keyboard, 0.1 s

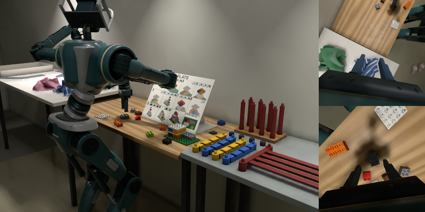R -206 521 1760, -1 100 0, -32 0 95, 64. L -508 263 2092, 29 94 -18, -54 1 -84, 40. Base. Camera 584, 0 28 96, 100 1 0

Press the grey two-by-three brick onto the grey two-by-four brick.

-
